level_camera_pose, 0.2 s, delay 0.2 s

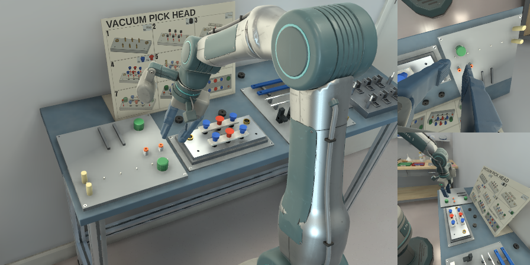R -3 718 775, -25 97 3, -97 -25 6, 29. Camera 824, 7 67 74, 99 -11 0
R499680444475597503403475506029

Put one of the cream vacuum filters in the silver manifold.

R476681432477597496404477485029
